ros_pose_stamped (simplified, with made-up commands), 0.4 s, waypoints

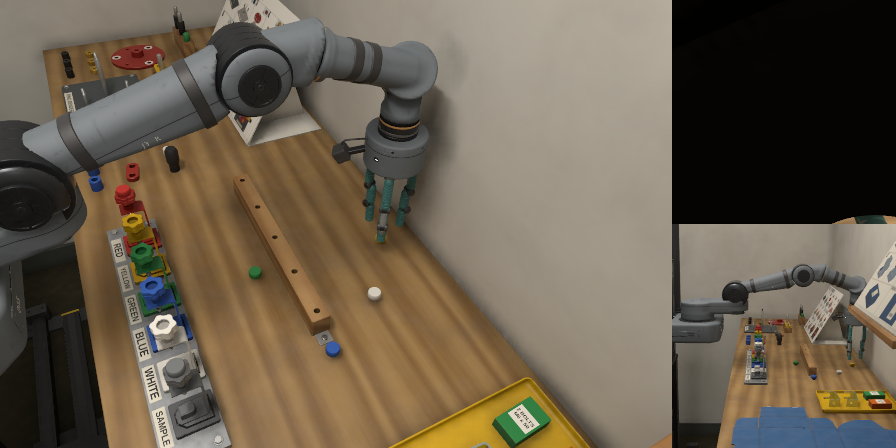R 723 5 54, 0 0 -100, 36 -93 0, 50. Base. Camera 318 -529 672, 36 63 -69, 89 -46 4
pose: {position: {x: 0.7228, y: 0.0048, z: 0.0545}, orientation: {x: -0.983, y: -0.183, z: 0.001, w: 0.001}}
gripper: {position: 0.0503}
base: {forward: 0.0000, left: 0.0000, turn_left: 0.000}

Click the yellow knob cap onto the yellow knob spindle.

pose: {position: {x: 0.7235, y: 0.0065, z: 0.0464}, orientation: {x: -0.984, y: -0.179, z: -0.001, w: -0.002}}
